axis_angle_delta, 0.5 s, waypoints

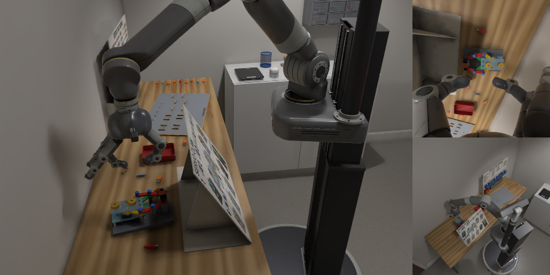R 546 382 1074, 0 1 -100, 92 40 0, 45, tips 0 -35 158, 30 125 157, 0 33 160, -30 122 159. Base. Camera 222 1142 1611, 14 -86 -50, -99 -14 -4

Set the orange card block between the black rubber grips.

position: 0.5 0.4 0.7; rotation: -0.88 0.35 0.32 0.1; gripper: 4.5; index: 0.0 0.0 0.1; middle: 0.0 0.0 0.0; ring: 0.0 0.4 -0.4
